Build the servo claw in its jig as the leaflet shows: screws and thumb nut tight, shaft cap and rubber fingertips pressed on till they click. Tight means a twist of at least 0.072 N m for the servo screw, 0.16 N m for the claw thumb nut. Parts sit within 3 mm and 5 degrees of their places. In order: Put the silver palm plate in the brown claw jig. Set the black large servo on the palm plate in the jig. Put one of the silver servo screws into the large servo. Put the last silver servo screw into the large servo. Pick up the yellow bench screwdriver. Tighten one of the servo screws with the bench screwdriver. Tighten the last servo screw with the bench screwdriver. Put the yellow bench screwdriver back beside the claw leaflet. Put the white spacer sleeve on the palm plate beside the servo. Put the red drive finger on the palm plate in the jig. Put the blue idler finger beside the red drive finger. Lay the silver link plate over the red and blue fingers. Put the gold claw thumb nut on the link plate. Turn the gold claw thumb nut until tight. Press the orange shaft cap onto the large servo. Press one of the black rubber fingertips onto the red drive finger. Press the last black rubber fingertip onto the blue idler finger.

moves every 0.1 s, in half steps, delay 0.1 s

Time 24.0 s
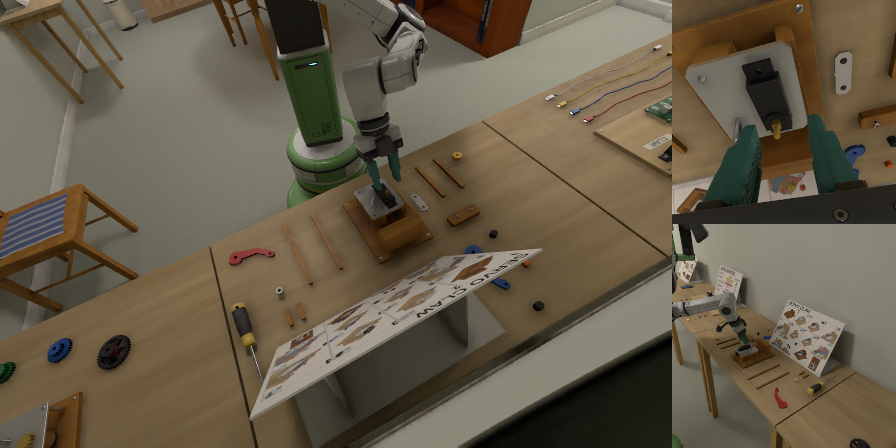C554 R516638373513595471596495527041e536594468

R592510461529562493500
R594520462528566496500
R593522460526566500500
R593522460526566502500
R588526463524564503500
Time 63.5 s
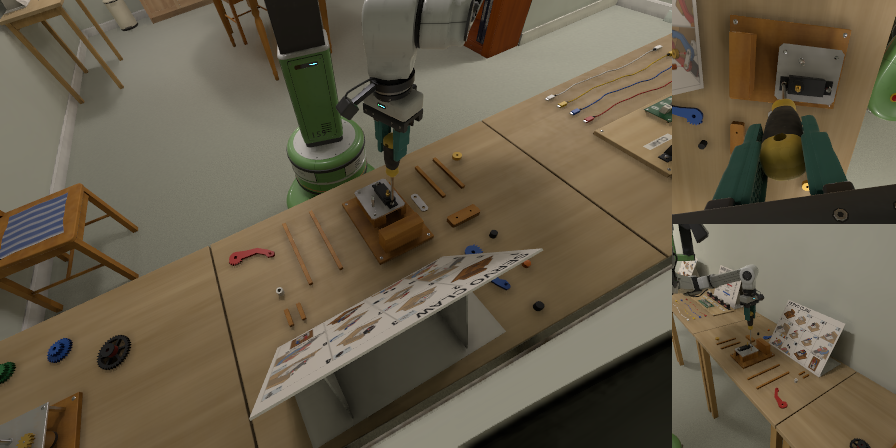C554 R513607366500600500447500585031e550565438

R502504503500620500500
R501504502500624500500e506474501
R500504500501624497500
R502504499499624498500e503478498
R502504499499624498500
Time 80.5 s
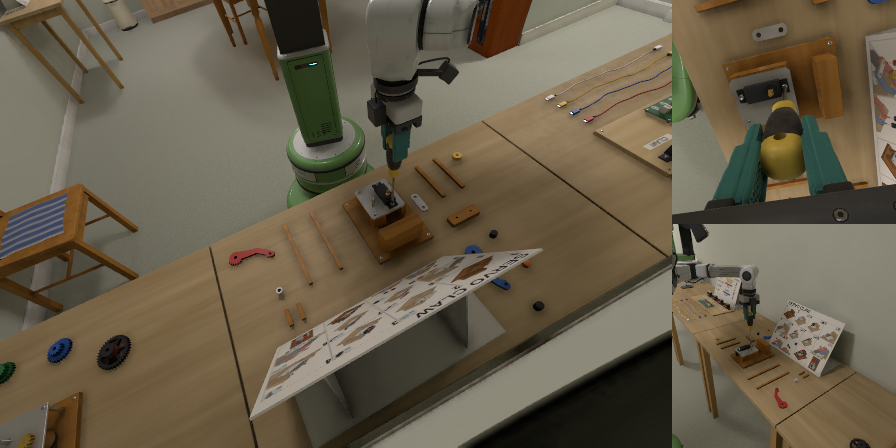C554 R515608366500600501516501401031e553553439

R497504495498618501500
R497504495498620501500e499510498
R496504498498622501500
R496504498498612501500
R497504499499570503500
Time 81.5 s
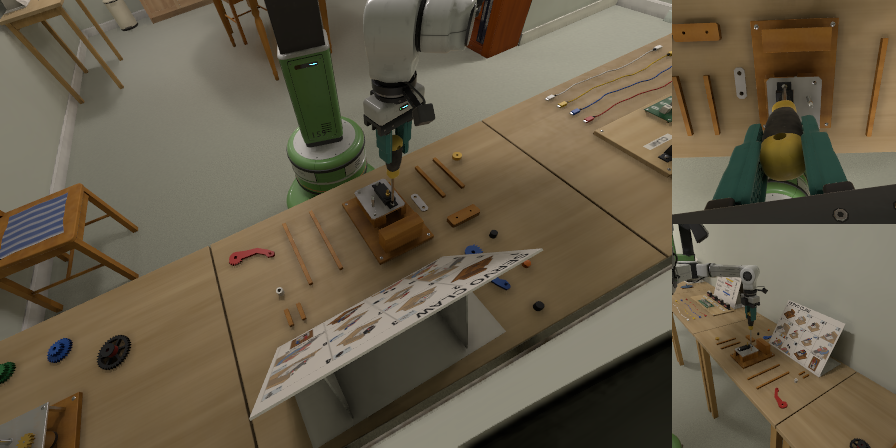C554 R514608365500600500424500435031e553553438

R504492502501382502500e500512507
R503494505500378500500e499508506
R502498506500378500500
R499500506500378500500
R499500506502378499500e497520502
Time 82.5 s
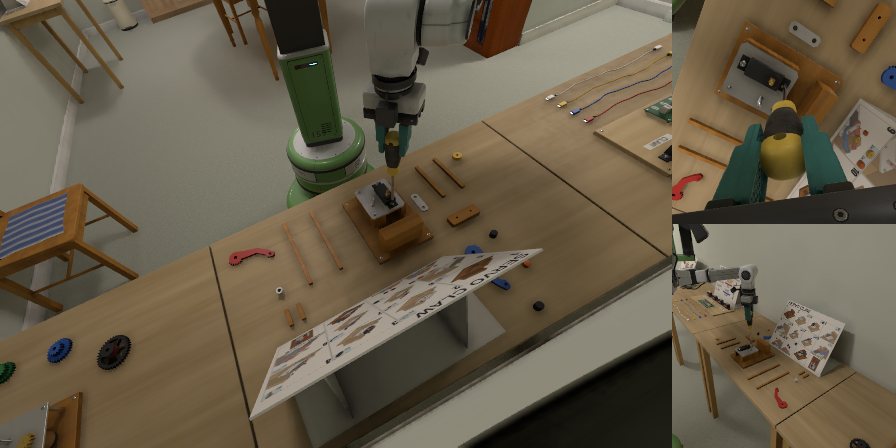C554 R514607367500600500598500479031e551563440

R494500502502378499500
R494500499500378500500
R496500498500378500500e489530495
R496498498500376500500
R497498495500376500500e489528491
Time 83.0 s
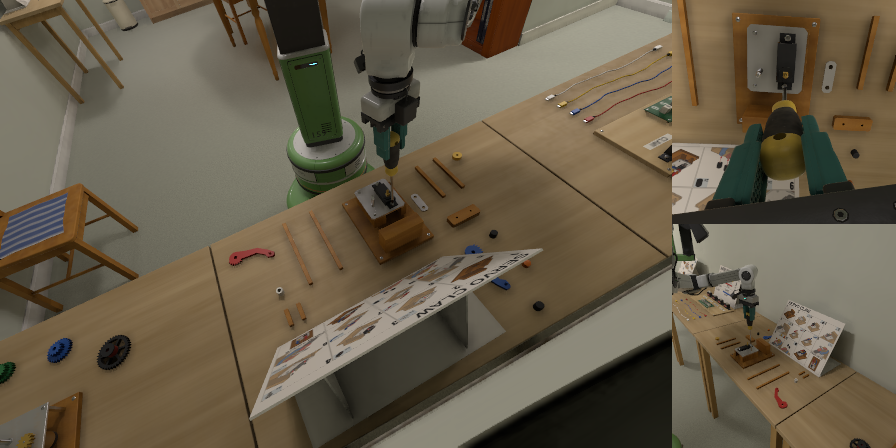C554 R513607367500600500562500579031e548570438

R497500495500378500500e491520489
R499500496500382500500e499500496
R499498496500386500500e503488498
R499498496500386500500e506484498
R499500496500386500500
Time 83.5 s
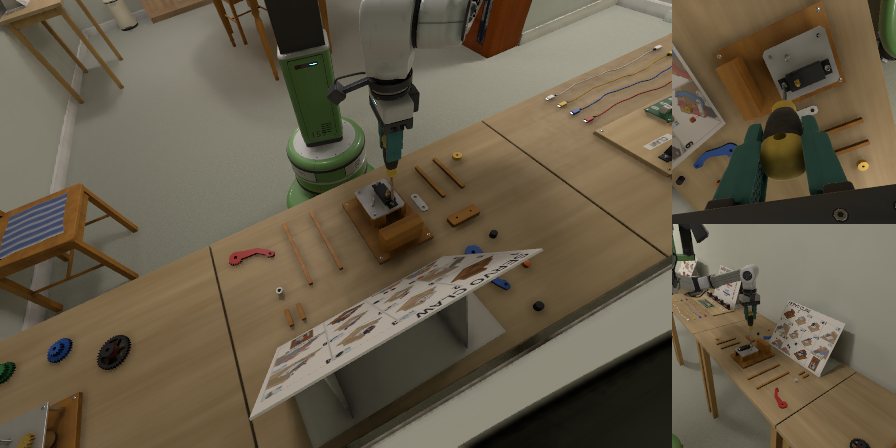C554 R512607366500600500460500592031e548571437

R501502497500418500500e498508501
R500506500e502494503
R499506503500528500500e520444508
R498504504500582500500e524432511
R499504506500612500500e515446505
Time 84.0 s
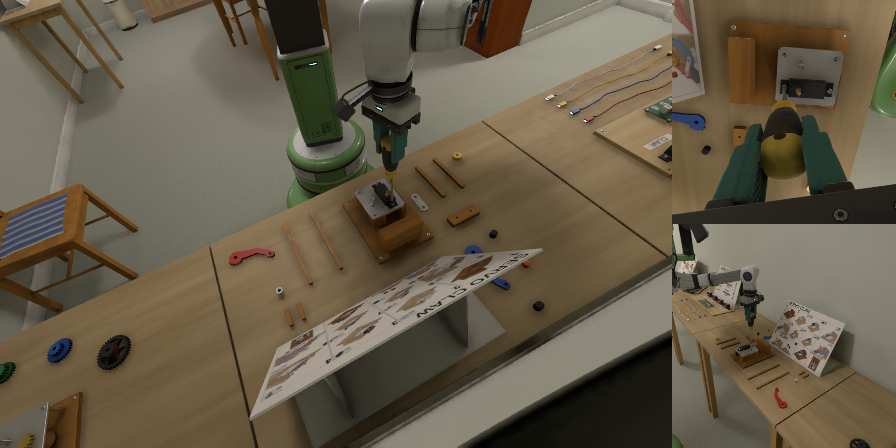C554 R512608366499600500452500588031e550564438

R499504506500622500500
R502504506500624500500
R502502506500624500500e505476504
R503502505499624498500
R502504503499624498500
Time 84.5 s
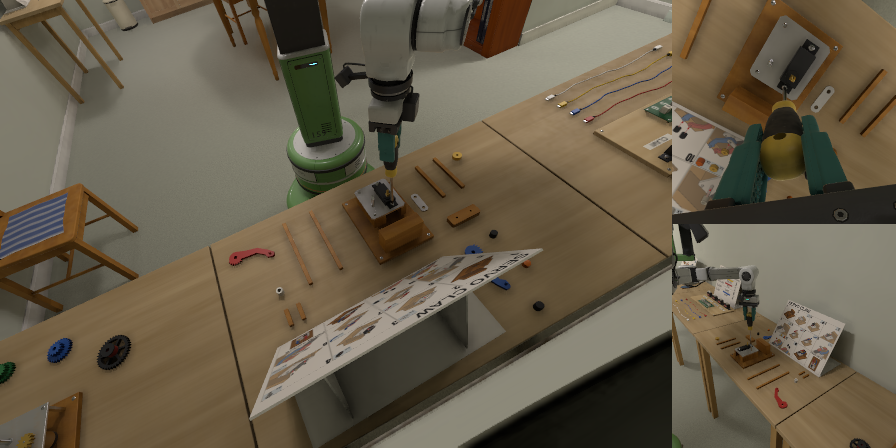C554 R512608367499600500558500582031e552557439

R506504501499624498500e503480501
R506504501500624500500
R506504501498622501500
R504504499497620499500
R505504497499618498500
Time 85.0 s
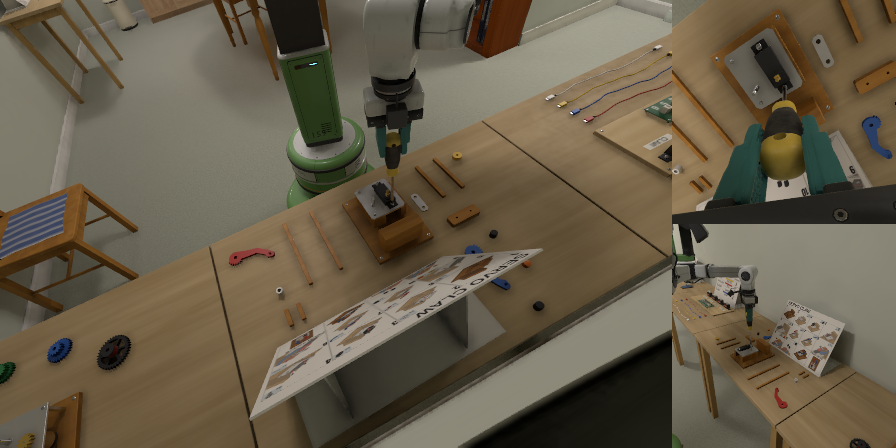C554 R514608368499600500599501485031e553553440

R504504495500618500500e500506500
R504504495498618501500
R502504496498620501500
R501502494498622501500e499506498
R499502496498620501500
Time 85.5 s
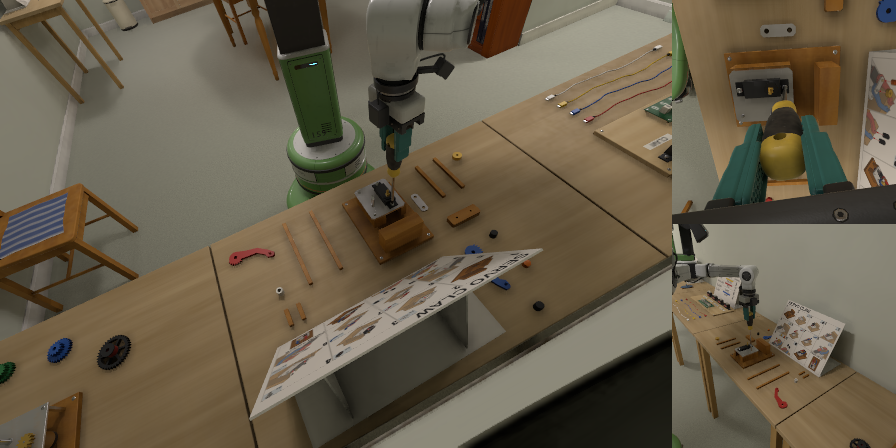C554 R515608366500600501532501405031e553553439

R498502494498618501500
R498502494498618501500e498502494
R497502495498618501500
R495502496498620501500
R495502496498604501500e497508495
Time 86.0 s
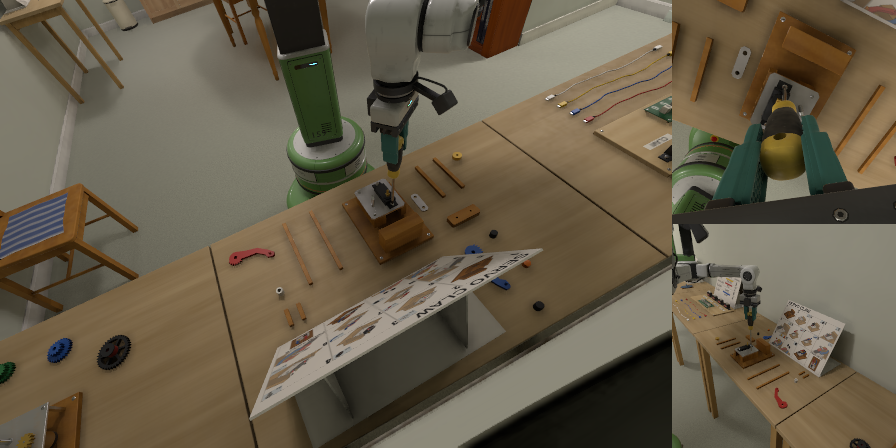C554 R514608365500600500432500427031e553552438

R496502498500560500500
hold
hold
R500502500501486502500
R503500501501472502500
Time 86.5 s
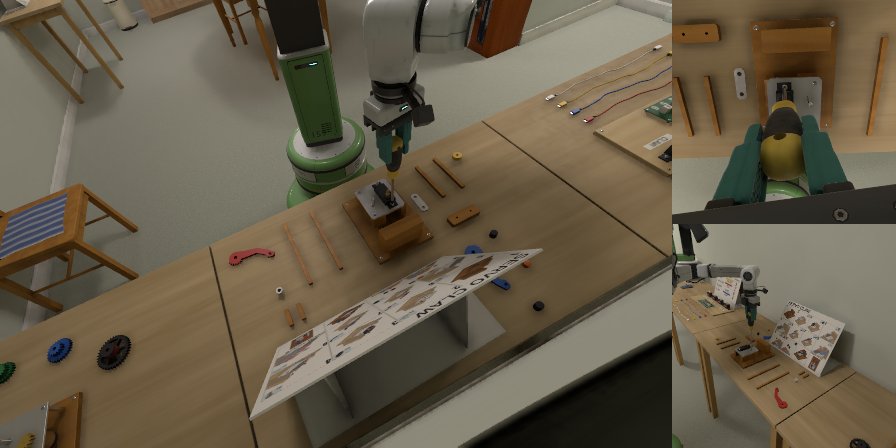C554 R514608365500600500418500443031e553553438

R501500502498476501500
R500500500
R499500498500498500500
hold
R500494500
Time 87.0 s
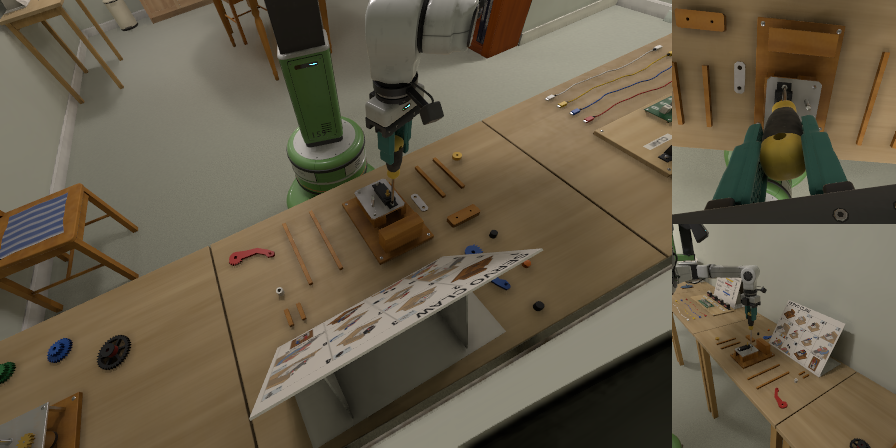C554 R514608365500600501424500435031e553554438

R498466501e501496502
R498438501500492500500e501500497
R498444504500462500500
R496466508500432500500
R493484512500416500500e502486503
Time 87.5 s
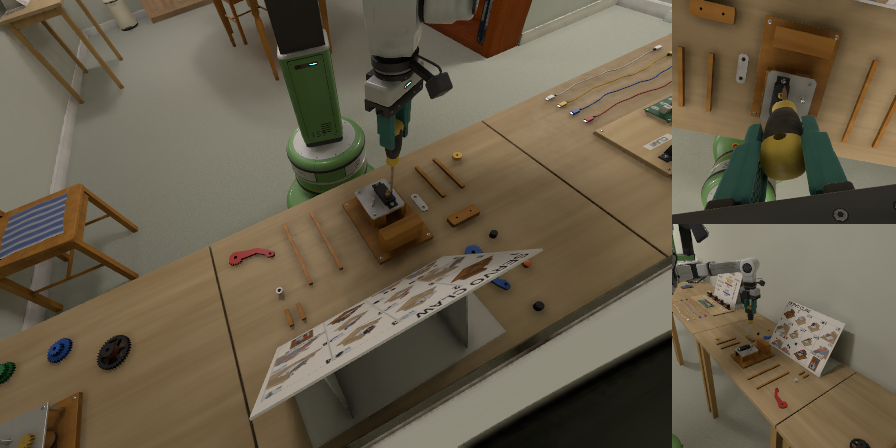C554 R514598366500600500444500417031e553554437

R493494512500412500500e503488508
R494500513502412499500e501498504
R493500512503412501500e499508503
R493500512500412500500e501494504
R493498512500412500500e502494511
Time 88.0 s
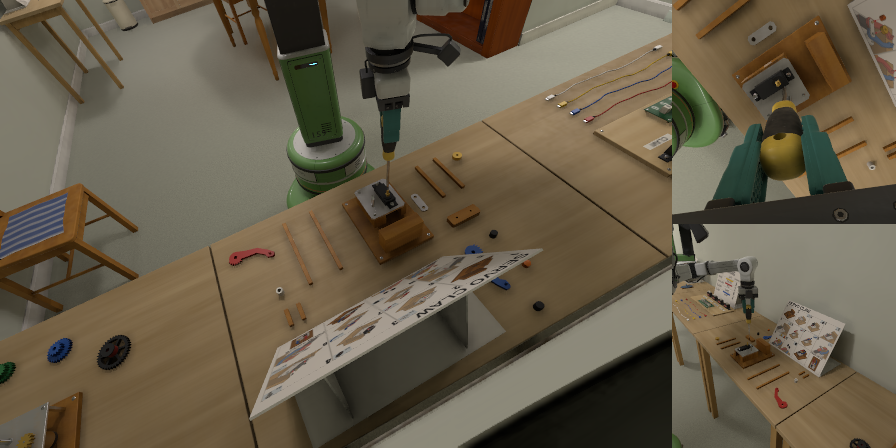C554 R512597369500600500521500402031e553552439

R493498512500412500500e502502511
R493500512500412500500e500510507
R493500512502412499500e501506504
R493498512501412502500e501488504
R493500512501412502500e502488506
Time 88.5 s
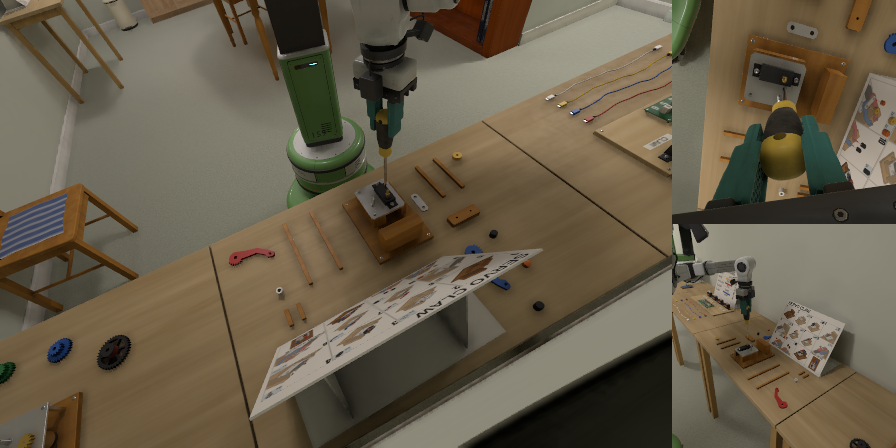C554 R510597372500600500585500447031e553552441

R494498513500412500500
R493498512500412500500
R495498511500412500500e499502506
R493500512502412499500e503492508
R493500512502412499500e503494508
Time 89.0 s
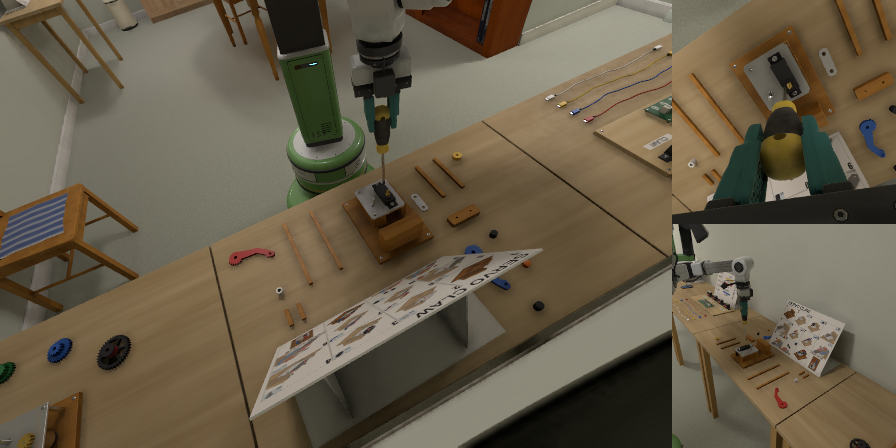C554 R509597375500600500597500525031e553552443

R493500512500412500500e501500509
R493498512500410500500e501508509
R493498512500410500500e501506509
R493498512500412500500e502490506
R493498512500412500500e503488508
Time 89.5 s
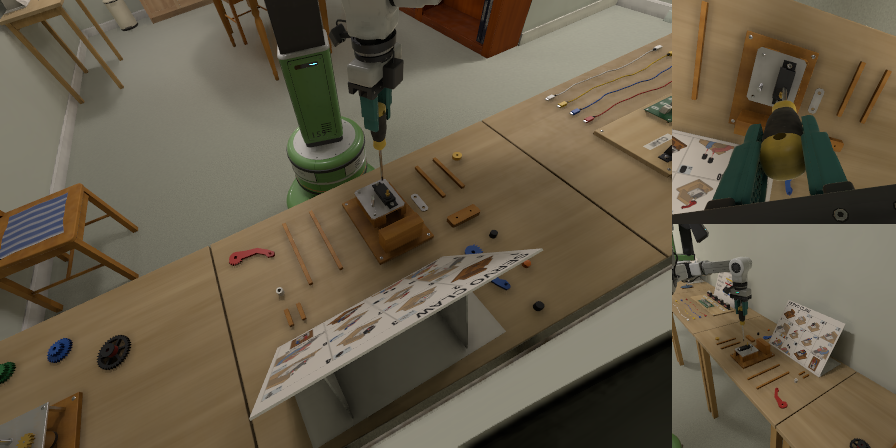C554 R507597378500600500555500583031e553553444

R493500512501412502500e501498509
R492498510501412502500
R493500512500412500500
R493500512499412498500e501490504
R495502511500416500500e502484506
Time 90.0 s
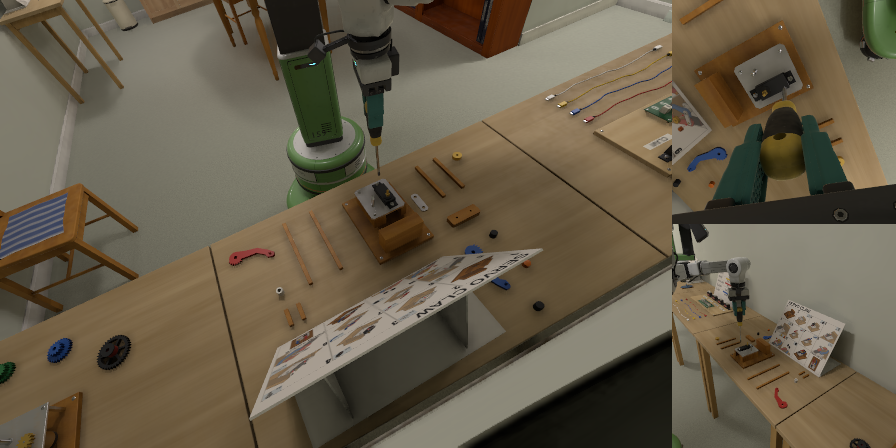C554 R505597381500600500470500595031e554552447

R496518508500434500500
R497536507500454500500
R498536504500476500500
R498524501
hold
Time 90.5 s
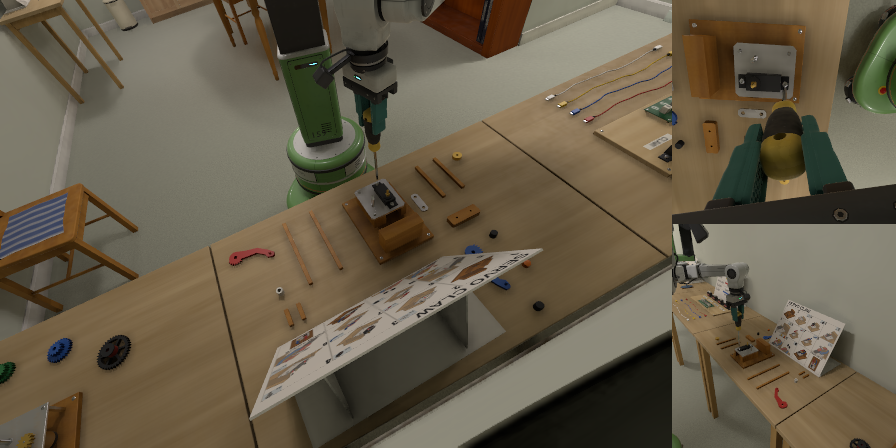C554 R505604382500600500438500578031e553555448

R500502500
hold
R500500500
hold
R498504501
R497508499
R499510498
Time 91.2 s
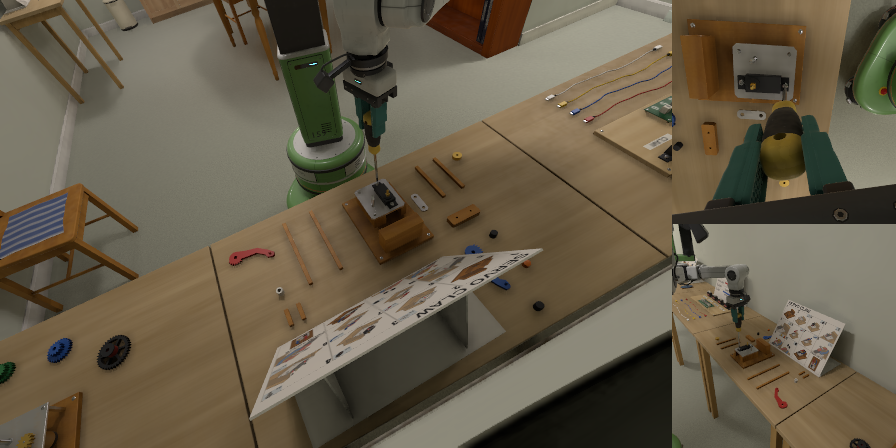C554 R505605382500600500438500578031e553556448

R500510500500508500500
R498508504500550500500
R498506504500594500500e503486505
R499504506500618500500
R500504507500624500500e504476507
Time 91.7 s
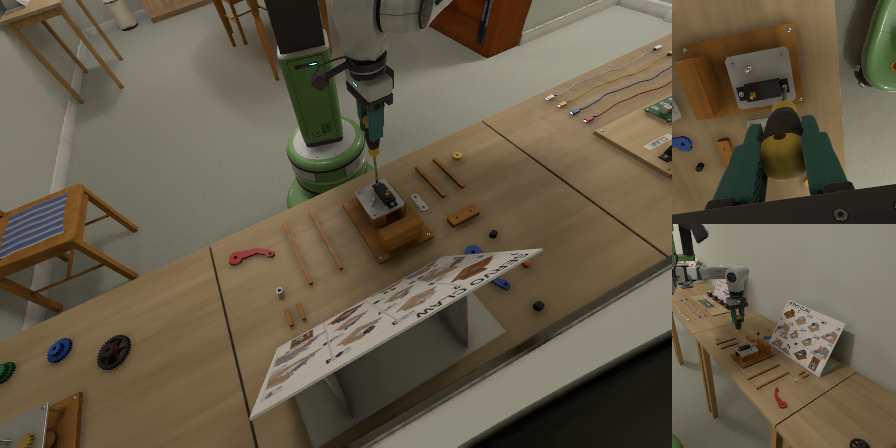C554 R504607383500600500479500598031e554554449

R502504506500624500500
R503502505500622500500
R503502505500620500500
R505502504498620501500
R505502504498622501500
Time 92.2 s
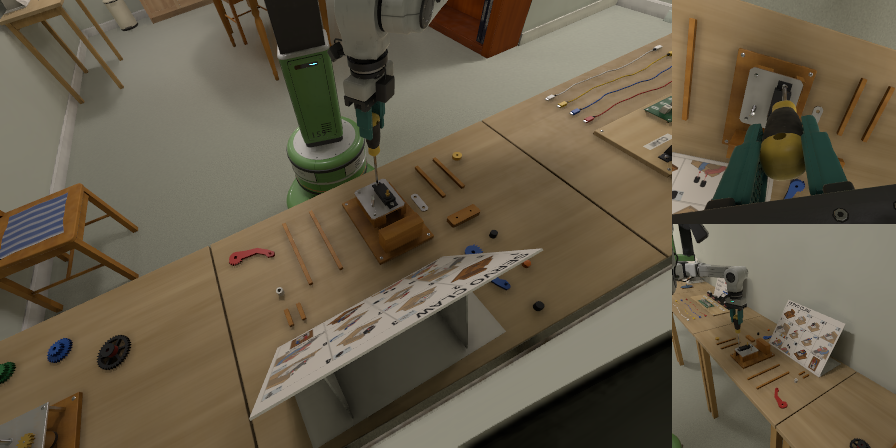C554 R505607384500600500578500563031e554550451

R506504501500622500500
R504502499499620498500e499504503
R506502498497618499500
R505502497498618501500
R504502495498618501500e499502498
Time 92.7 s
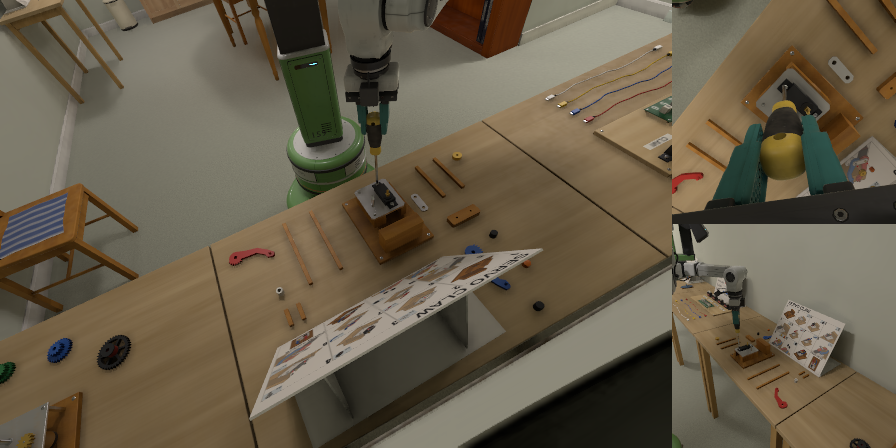C554 R507607384499600500592501460031e554550452

R502504496497618499500
R501504494498618501500e499508498
R501504494498618501500
R500502493498618501500
R498502494498618501500e498508494
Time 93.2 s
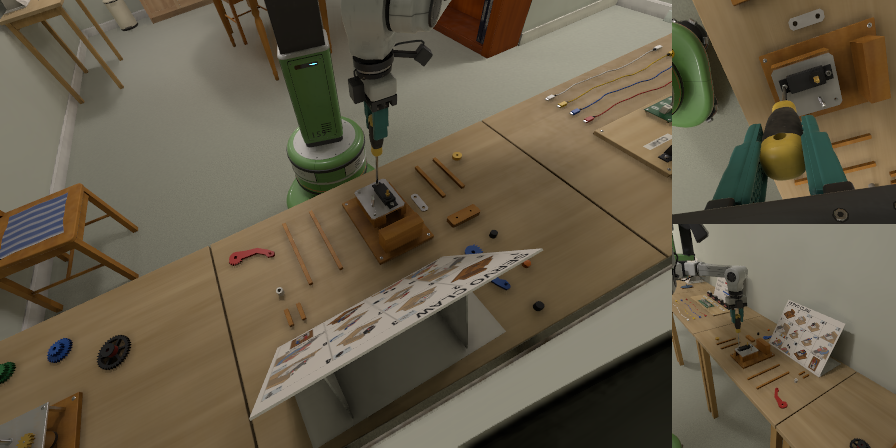C554 R507607383500600501508501400031e554549451

R496504493498620501500
R495502496498622501500e498514497
R495502496498624501500
R495502496498598501500
R497502499498550501500
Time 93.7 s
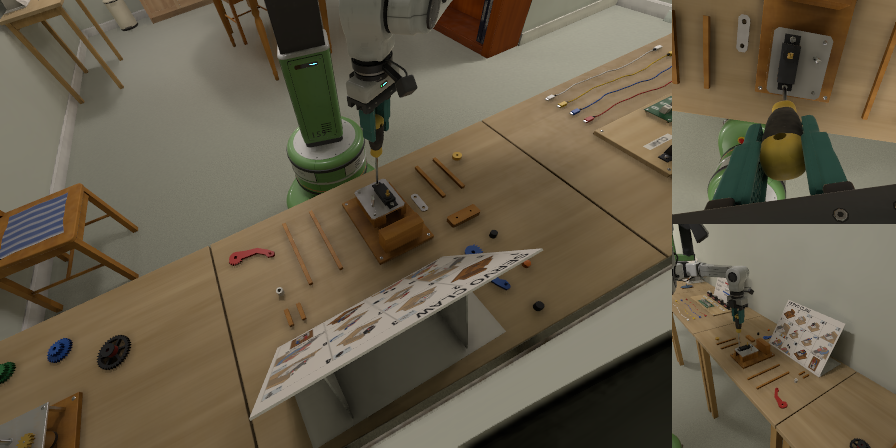C554 R506607382500600500416500446031e554550449

hold
hold
hold
R500498500500448500500
R504492502500398500500
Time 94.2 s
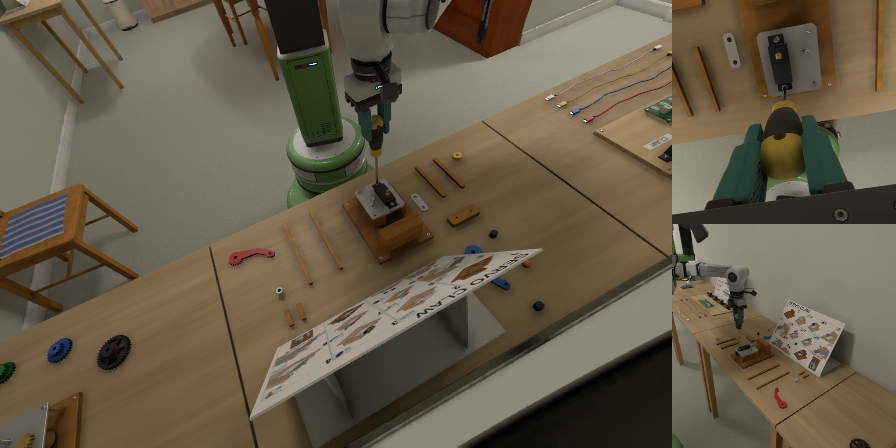C554 R506607382500600500411500454031e554551449

R505492504500378500500e499512510
R503496505500378500500e499512510
R502500506500378500500
R500498507500378500500
R499498506500378500500e497514502
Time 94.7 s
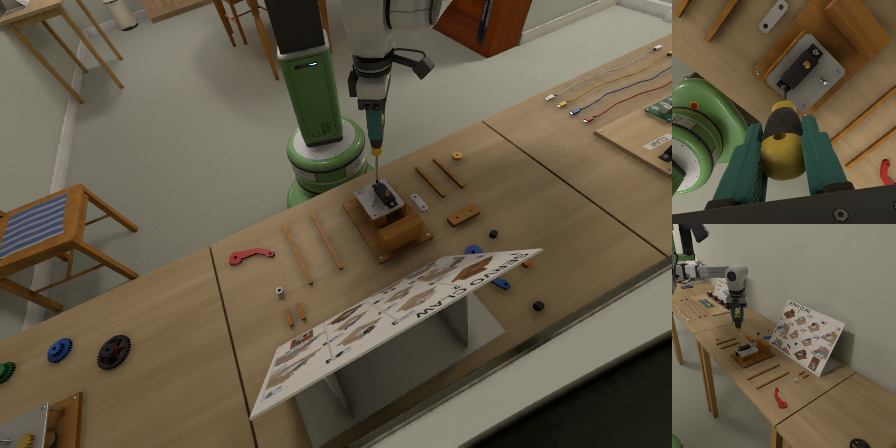C554 R507606383500600500501500400031e553556451

R498500504502378499500
R496500505503378501500
R494498506500378500500
R496498505500378500500e494524502
R494500502500378500500
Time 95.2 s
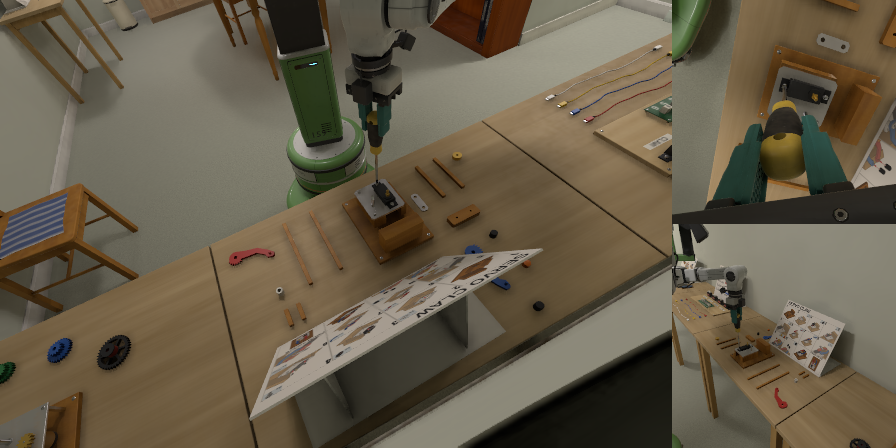C554 R506606384500600500590500457031e552561452

R493500500500376500500e494522494
R493498500500376500500
R494498499500378500500
R493500497501378502500e491530489
R495500496501382502500e497506492
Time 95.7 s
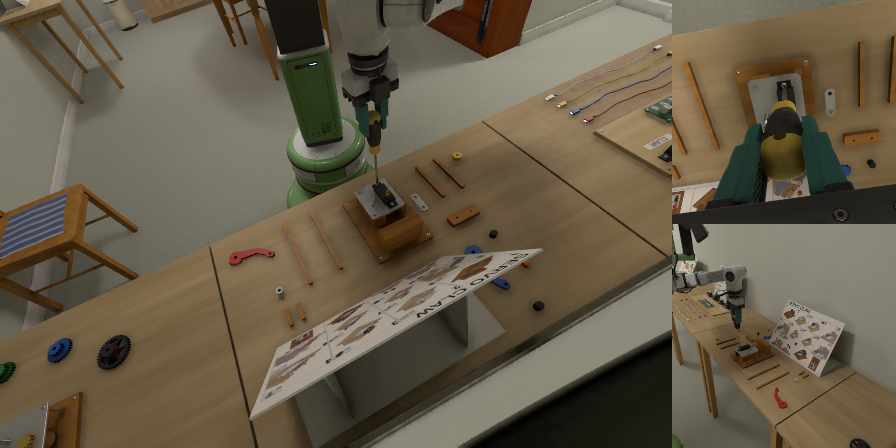C554 R505606384500600500578500563031e550569450

R498500497502386499500e504486492
R499498496502386499500e506482494
R498498494500384500500e505484497
R498498494500382500500
R501500494500382500500e495516496
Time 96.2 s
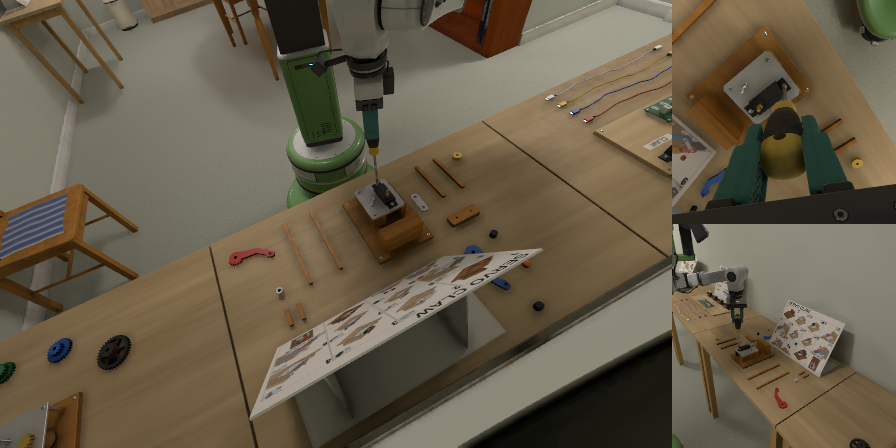C554 R504606383500600500483499599031e551566448

R502504496500414500500
R502506499499462498500e501494502
R498506501499526498500e518438505
R498504504500584500500e522422507
R499502506500614500500e513444506
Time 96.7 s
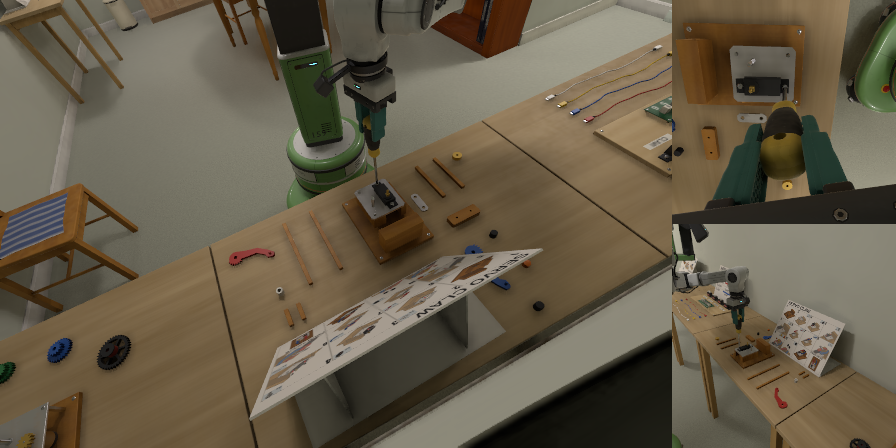C554 R504607382500600500453500588031e553559449

R500502507500622500500
R502502506499624498500e506478508
R502502506499624498500
R503502505499624498500e503478505
R505502504499626498500
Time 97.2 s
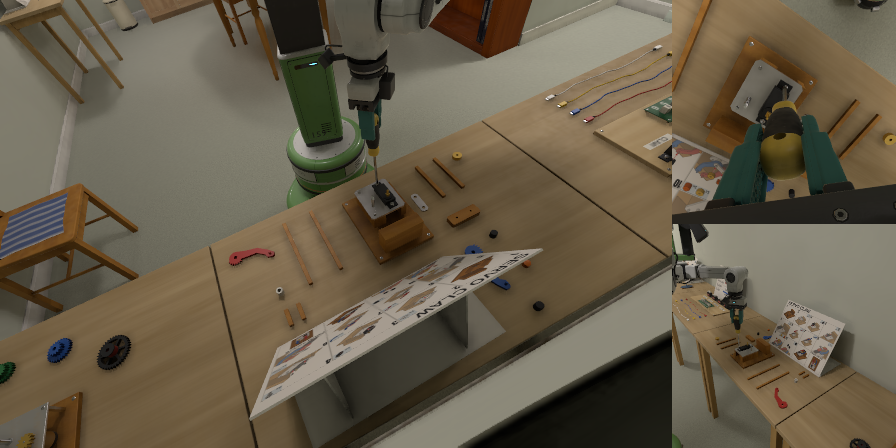C554 R504607384499600500557500582031e554552450

R507502503500624500500e503480505
R506502501499620498500e501496504
R504502499497620499500
R506502498497622499500
R505502497498622501500e499502503
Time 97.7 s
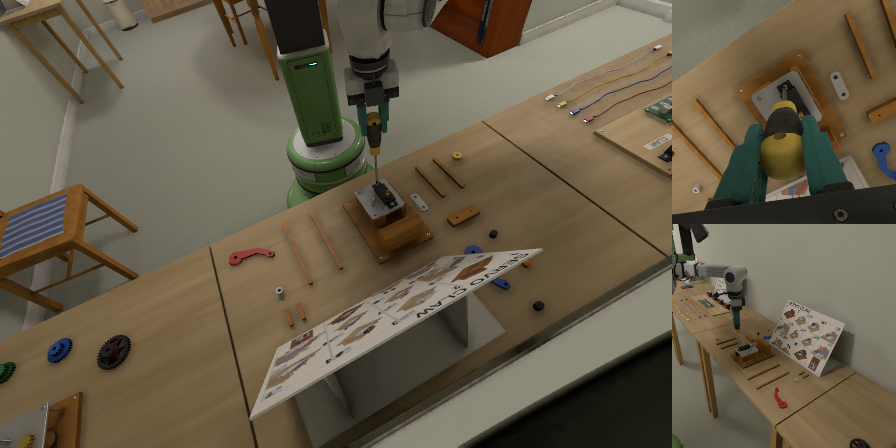C554 R506607385500600501599501485031e554550451

R504502495498620501500
R503502493498620501500
R501502494498618501500e500506500
R501502494498618501500
R498502494498618501500e499514498
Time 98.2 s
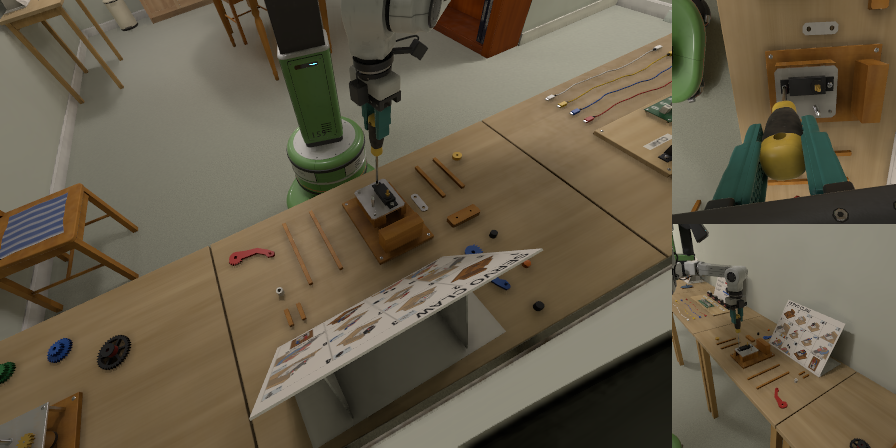C554 R507607383500600501534501406031e554550451

R498502494498620501500
R497502495498622501500
R497502495498622501500e499508498
R495502496498622501500
R493502497498604501500e498512497
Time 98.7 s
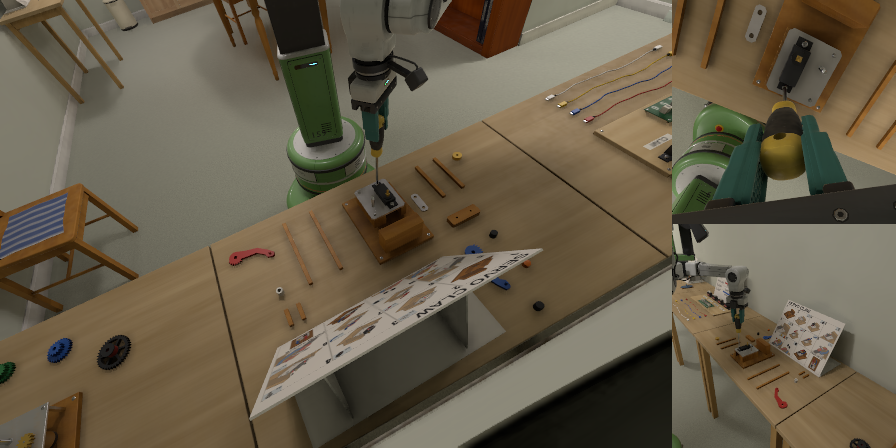C554 R507607382500600500431500427031e554551449

R496502498500560500500
hold
hold
hold
R501498502500450500500
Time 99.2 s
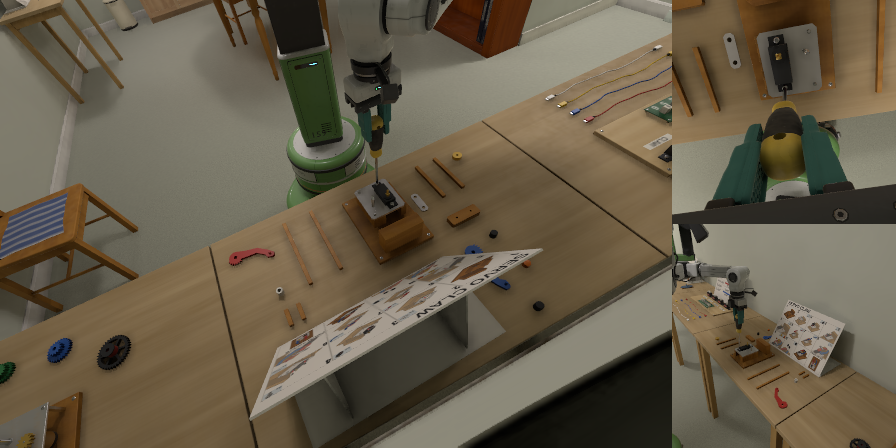C554 R506607381500600500410500457031e554551449

R504492502500400500500
R505492504500380500500
R504496507500378500500e498516511
R503500508500378500500e498516511
R500498507500378500500e496516505
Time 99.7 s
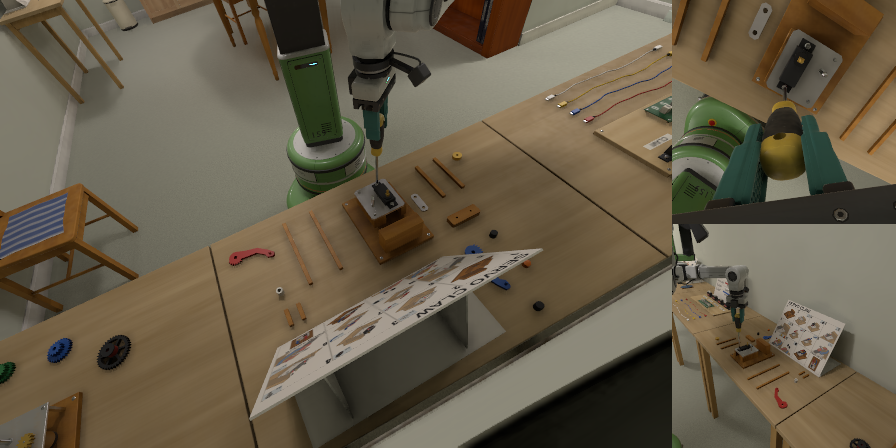C554 R507607382500600500478500402031e553556451

R497498507500378500500
R497498507500376500500
R497500507502376499500
R496500505502378499500e494524499
R493500504500378500500
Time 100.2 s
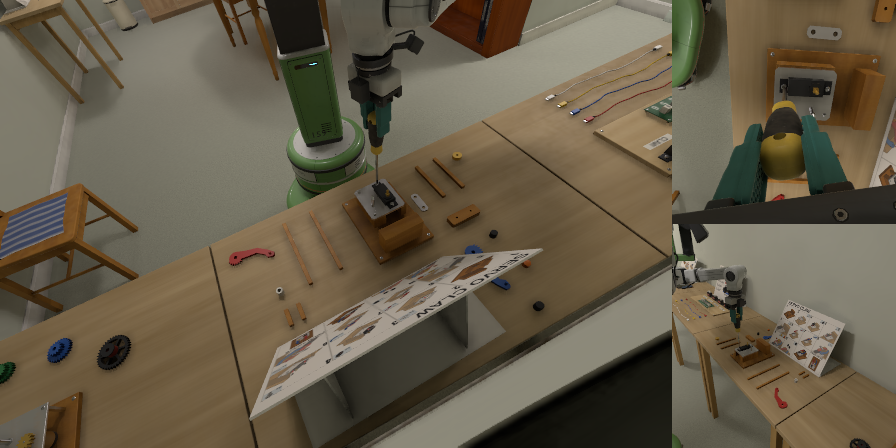C554 R507607384500600500579500438031e552562452

R492498503500378500500e493526497
R493498500500378500500e494526494
R493500500500378500500
R493500497500376500500
R493500497501378502500e492522491
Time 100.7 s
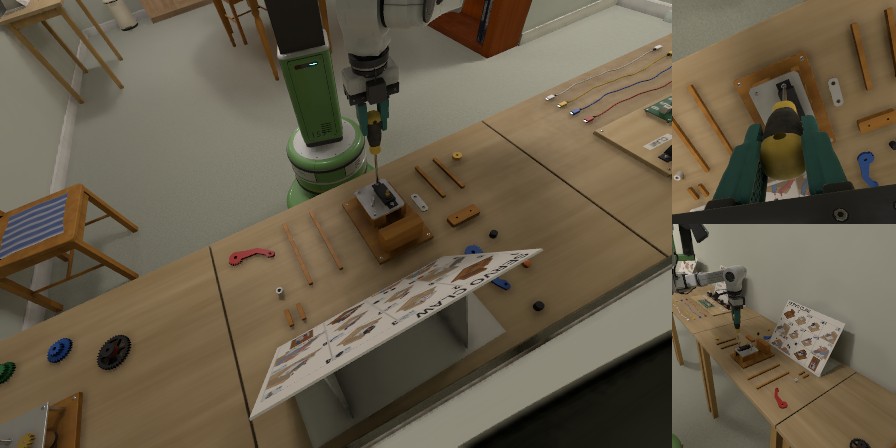C554 R505607385500600500590500543031e549570450

R495500496501382502500e502490492
R497498495500386500500e503490493
R498498494500386500500e506482494
R498500494500384500500e508470494
R499498496500382500500e507474496
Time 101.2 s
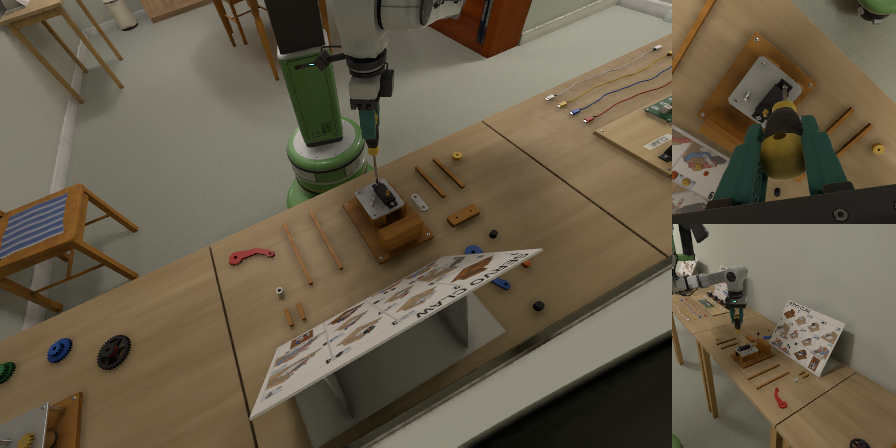C554 R504607383500600500505500600031e551567448

R500498493500382500500e501500497
R501502494500414500500e498506497
R501508497500462500500e502492499
R499506503500526500500e509466503
R499504506500582500500
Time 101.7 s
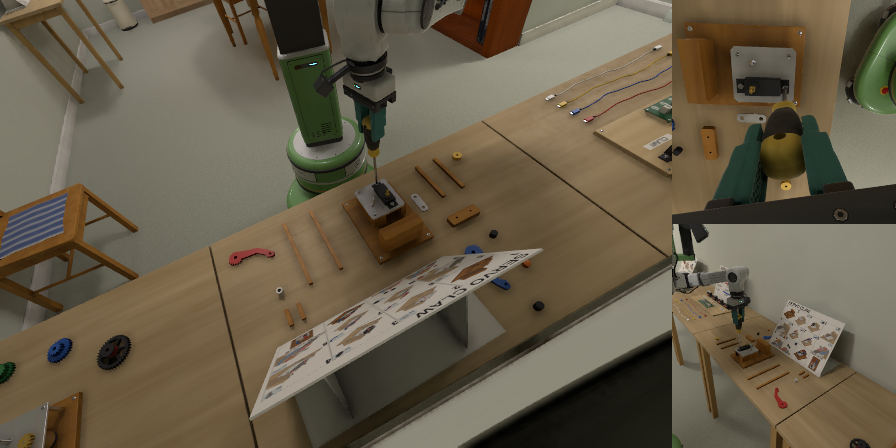C554 R504607382500600500441500580031e552564448

R498502508500614500500e508466504
R500502507500622500500
R502502506500624500500e506472506
R502502506499624498500
R504502507499624498500
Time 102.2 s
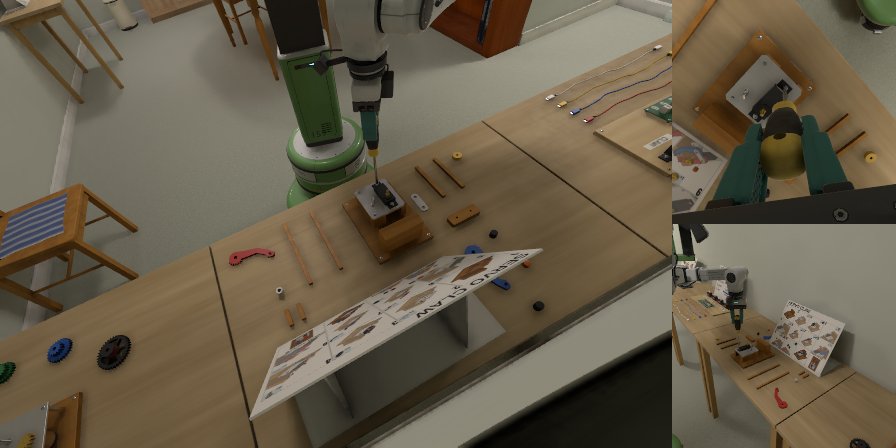C554 R504607384499600500539500592031e553556450

R506502506499622498500e503480508
R507502503500622500500e504474507
R507502500499624498500
R507502500499624498500
R506502498497624499500
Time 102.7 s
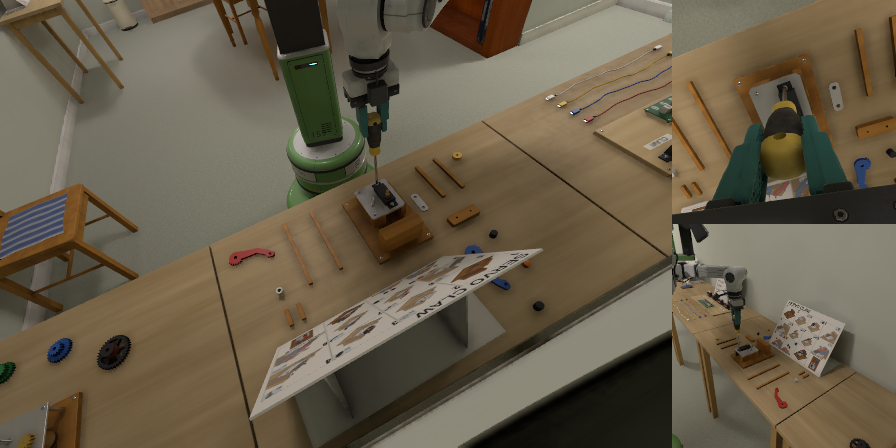C554 R506608385499600501600501505031e554551451

R507502496497622499500
R506502494497618499500
R504502495497618499500e498506501
R503502493497618499500
R502502492498618501500
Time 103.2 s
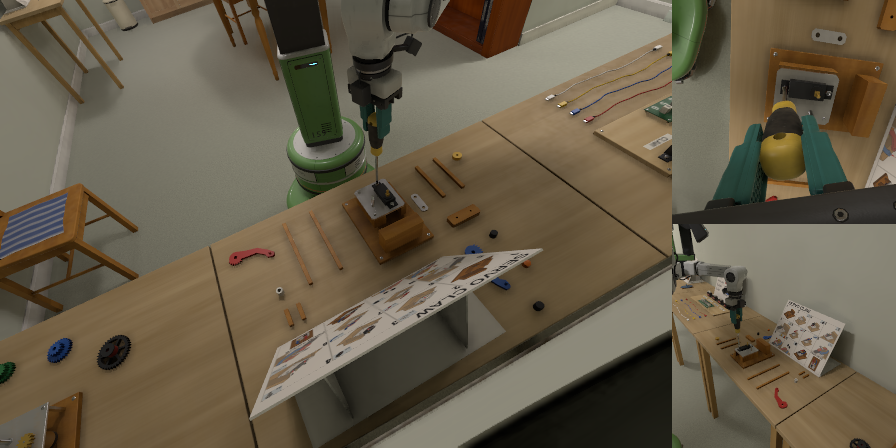C554 R507608384500600500550500414031e554549451

R500502493498616501500e498508494
R498502494498618501500
R496502493498622501500e498512494
R496502493498622501500e498506494
R494502494498622501500e497510492
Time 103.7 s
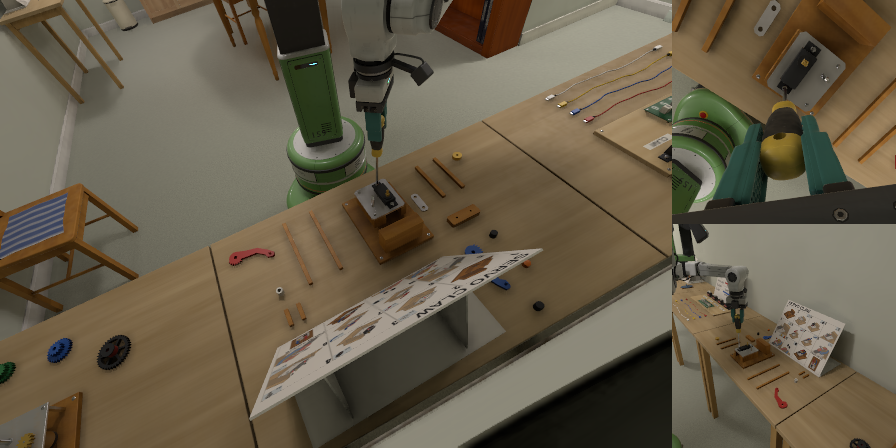C554 R507608382500600500447500415031e554550449

R495502496498600501500e498514497
R496502498498554501500
hold
hold
R501498502500450500500
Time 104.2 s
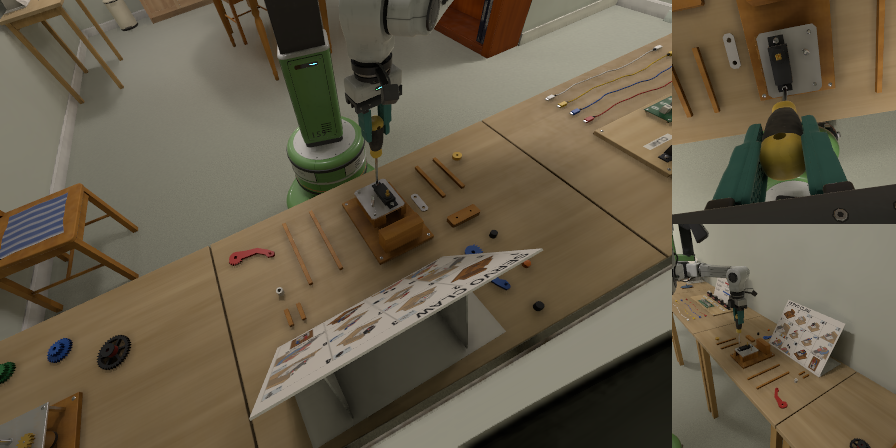C554 R506608381500600500409500458031e554551449

R505492504500400500500
R503492505500378500500
R504496507500376500500e497514509
R502498506500378500500e497512507
R500498507500378500500
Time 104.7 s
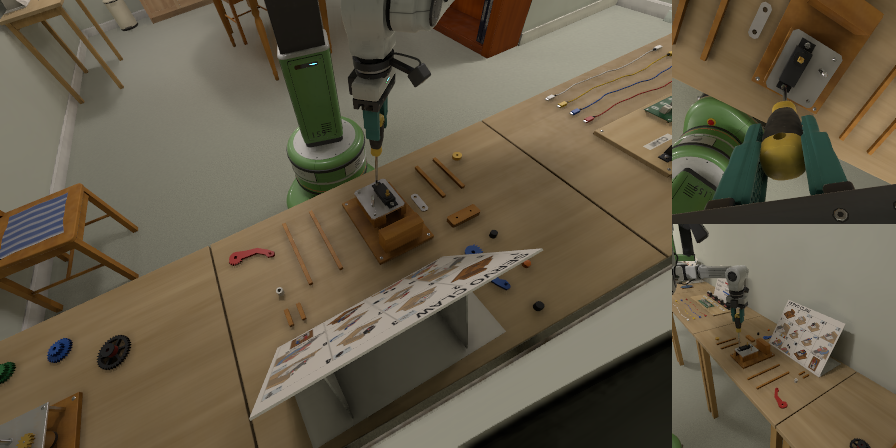C554 R507607382500600500468500405031e553555450

R498500508502378499500
R498500508502378499500
R496500505500378500500e494522502
R495498503500376500500
R493498504502376499500
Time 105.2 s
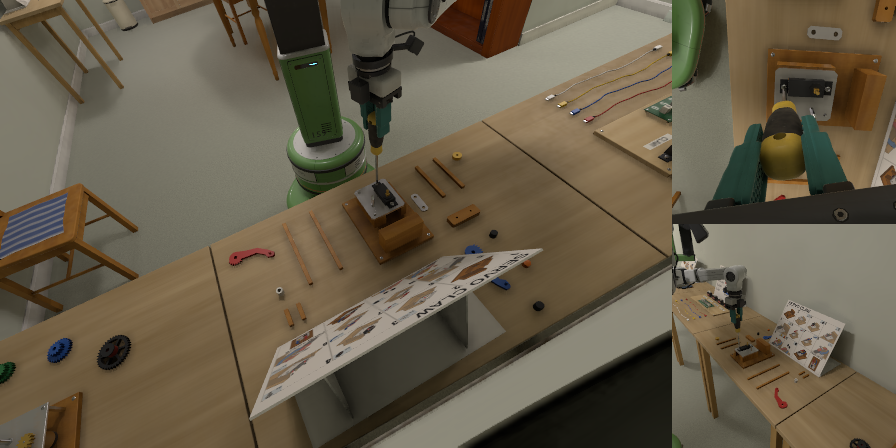C554 R507607384500600500578500438031e552562452

R492500503500378500500e492526496
R494500502500378500500e492526496
R493498500500378500500
R492498498501378502500
R493500497500378500500e492522491
